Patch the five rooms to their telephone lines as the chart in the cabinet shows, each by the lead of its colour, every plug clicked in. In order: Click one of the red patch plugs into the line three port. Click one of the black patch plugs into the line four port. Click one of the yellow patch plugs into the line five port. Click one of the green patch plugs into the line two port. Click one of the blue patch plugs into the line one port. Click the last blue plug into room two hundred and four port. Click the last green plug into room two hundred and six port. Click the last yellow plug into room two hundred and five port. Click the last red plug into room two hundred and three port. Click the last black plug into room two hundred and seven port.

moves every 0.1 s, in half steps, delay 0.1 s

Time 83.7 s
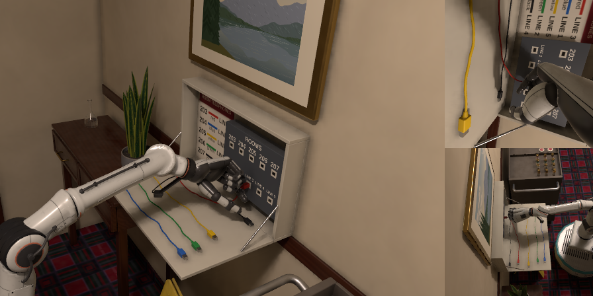C527 R526686533578554469538499592023t521534676i522596677m509562605r486557594l470556584e395668449

R520546502496506500500i499506501
R518536499i500507501
R516532499i500508501m499500501
Ri500508501
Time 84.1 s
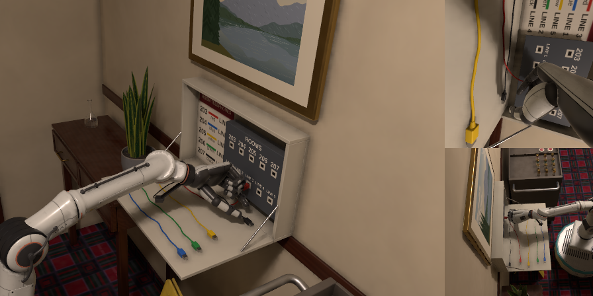C527 R527691533579553468540496592022t521534676i521595678m510562605r486557594l470556584e395668449

Ri500508500
Ri500509500
hold
Ri500510501m499501501
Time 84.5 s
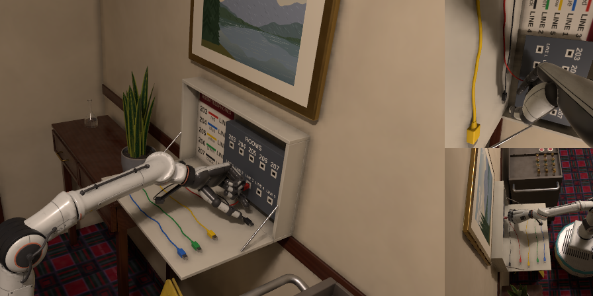C527 R527691533579553469539495592023t521534676i521595677m509561605r486557594l470556584e395668449

Ri500510501
Ri500510501
Ri500510501m499501501
R514522501i500510501
R508516499492502503500i500510501
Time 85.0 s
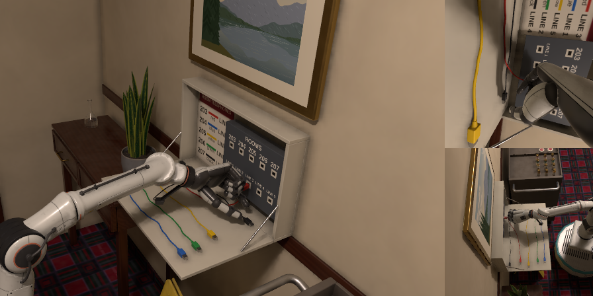C527 R527691533579553469539495592024t521534676i522598678m509562605r486557594l470556584e394668448

R501508492494494504500
R499500486496486504500
R499500484498480504500i500504500
R509502485498478504500i500501500m501500499
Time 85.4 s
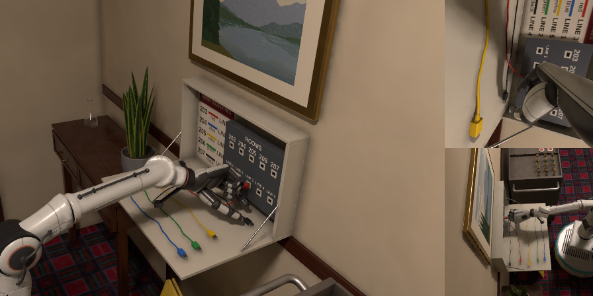C527 R526691531581553477530496595028t521534676i522605679m508562606r486557594l470556584e391667444

R519508487498478506500i500499500
R527512488497478508500i500498500
R531514488495476508500i500497500
R533514488498476506500i499496499
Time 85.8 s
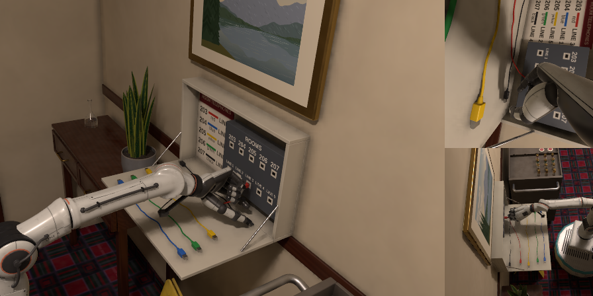C527 R529693530582556489515497599028t521534676i522605679m509562605r486557594l470556584e392667444

R531512490498478506500i499496499
R523508492498482504500i500496499
R512504497500490502500i500497500
hold
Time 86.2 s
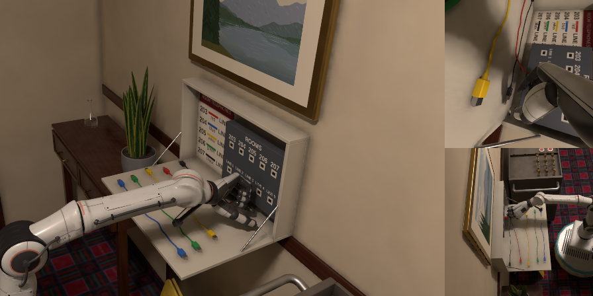C527 R536696529581559502498500600026t521534676i521600678m509562605r486557594l470556584e398668446

R500498498
hold
hold
R500506498
R500512498
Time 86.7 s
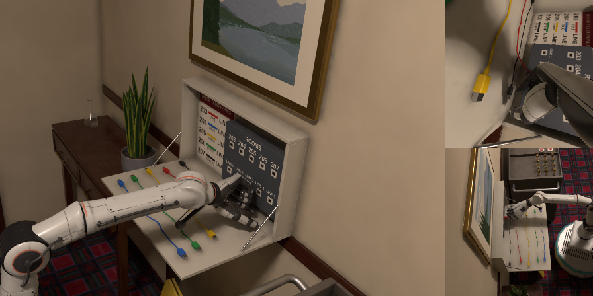C527 R536696529581559502497500600025t521534676i521599678m509562605r486557594l470556584e398668446

R498518496
R496518496500502500500
R492514493500504498500
R485508493500506498500
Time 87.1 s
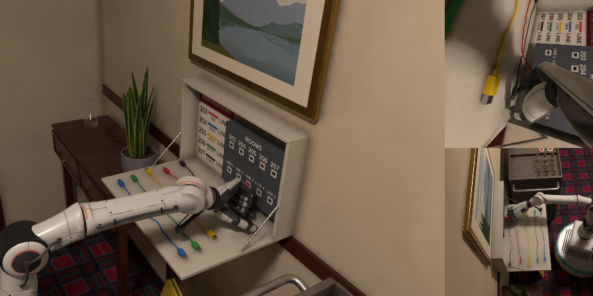C527 R536700529581559501499500600025t521534676i521599678m509562605r486557594l470556584e398668446

R477502490500510498500
R471498490500512500500
R469498488500514500500
R471498488500514498500
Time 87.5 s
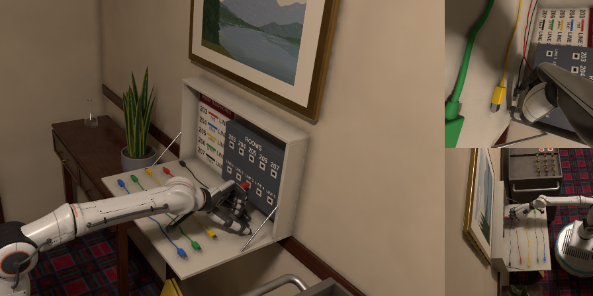C527 R531701526581558495506500600025t521534676i521599678m509562605r486557594l470556584e393667443

R471500488500512498500
R469498488500512500500
R471498488498514500500
R471498488498514498500
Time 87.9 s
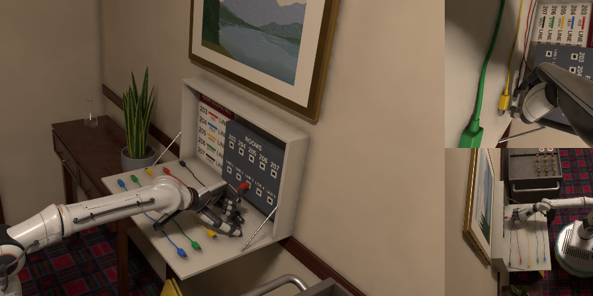C527 R524701524581557487516499599025t521534676i521599678m509562605r486557594l470556584e386667440

R471500488498514498500
R473498488500512500500
R479490490500510500500
R484484495500510500500
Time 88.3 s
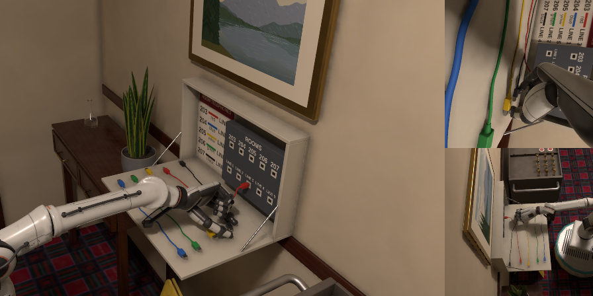C527 R518701521580556479525499597025t521534676i521599678m509562605r486557594l470556584e382667436

R492480501498514500500
R498478506498518500500
R499484512498526500500
R501490514498532498500
